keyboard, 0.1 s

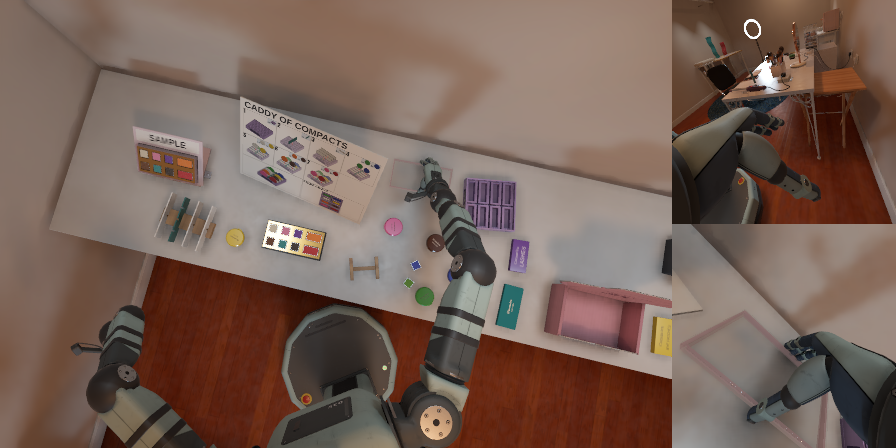R 266 1225 303, -16 99 7, 17 -4 98, 81, tips 13 -13 102, 18 91 104, 3 90 105, -11 89 101. L -628 1138 -290, -52 82 -24, -35 6 93, 81, tips 12 14 102, 18 -89 104, 4 -93 104, -11 -93 101. Base. Camera 1239, -1 99 12, 100 1 0

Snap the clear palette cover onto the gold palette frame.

R> r4 x5
